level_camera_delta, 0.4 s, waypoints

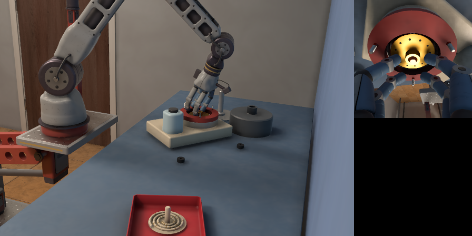R 85 457 1369, -30 94 17, -49 0 -87, 38, tips 18 -27 146, 18 26 146, -18 21 145, -18 -21 145. Camera 551, 1 34 94, 100 -4 0

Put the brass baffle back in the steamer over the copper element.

R506470513499500499467t500517495i500475492m500478492r500522492
